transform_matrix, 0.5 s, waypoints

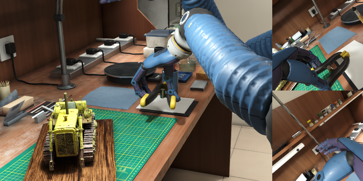R 557 -667 337, 97 -15 -20, -16 -99 0, 116, tips 15 -27 139, 23 111 142, 6 111 142, -11 111 137. L 471 -489 78, -8 -18 -98, -73 68 -6, 67, tips 14 4 142, 23 -77 142, 6 -79 142, -11 -81 138. Camera 903 407 442, -35 -87 -33, -92 39 -4
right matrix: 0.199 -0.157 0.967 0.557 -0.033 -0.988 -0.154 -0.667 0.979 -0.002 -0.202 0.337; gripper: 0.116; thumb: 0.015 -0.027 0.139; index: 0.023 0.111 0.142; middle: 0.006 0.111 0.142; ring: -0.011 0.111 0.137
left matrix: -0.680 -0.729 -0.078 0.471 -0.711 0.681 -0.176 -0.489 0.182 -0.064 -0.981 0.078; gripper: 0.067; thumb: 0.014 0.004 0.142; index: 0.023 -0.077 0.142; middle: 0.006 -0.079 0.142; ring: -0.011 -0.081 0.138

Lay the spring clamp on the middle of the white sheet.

right matrix: 0.198 -0.157 0.968 0.556 -0.032 -0.988 -0.153 -0.667 0.980 -0.001 -0.200 0.337
left matrix: -0.885 -0.444 -0.141 0.437 -0.426 0.894 -0.139 -0.544 0.188 -0.063 -0.980 0.067; gripper: 0.053; thumb: 0.014 -0.011 0.145; index: 0.022 -0.069 0.140; middle: 0.006 -0.074 0.141; ring: -0.011 -0.078 0.137
